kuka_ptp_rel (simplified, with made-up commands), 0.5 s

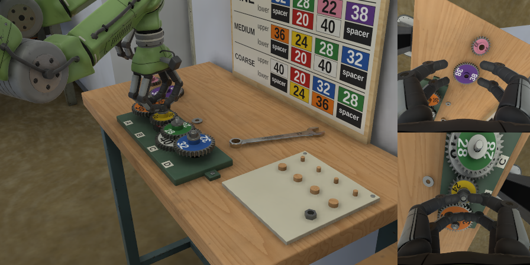R joints -28 -14 45 77 127 138 -41, 412 -19 63, 0 0 -100, -96 -28 0, 11, tips 18 -14 130, 18 14 131, -18 6 127, -18 -5 127. L joints 6 -11 51 73 120 147 -44, 479 240 105, 0 0 -100, 93 36 0, 55, tips 18 35 135, 18 -36 135, -18 -35 135, -18 35 135. Torso joints 809. Base. Camera 93 -864 466, 39 79 -47, 88 -47 -7

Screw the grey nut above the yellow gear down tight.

R: PTP_REL {A1 2.15, A2 7.14, A3 -10.35, A4 4.96, A5 -2.06, A6 3.01, A7 56.49}
R: GRIP(0.0)
R: SET_thumb({thumb_x 0.1, thumb_y -6.2, thumb_z 4.5})
R: SET_index({index_x 0.0, index_y 7.9, index_z 5.5})
R: SET_middle({middle_x 0.0, middle_y 7.1, middle_z 4.6})
R: SET_ring({ring_x 0.0, ring_y -8.8, ring_z 6.4})
L: PTP_REL {A1 -0.02, A2 0.05, A3 -0.02, A4 -0.04, A5 -0.01, A6 0.00, A7 0.02}
L: GRIP(55.0)
